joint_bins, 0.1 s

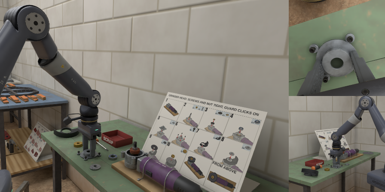R joints -35 39 92 0 48 11, 423 252 20, 1 0 -100, -40 91 0, 47. Torso joints 453. Camera 348 -617 411, 32 93 -17, 95 -32 6

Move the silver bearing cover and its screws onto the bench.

128 128 128 128 128 128 145 128
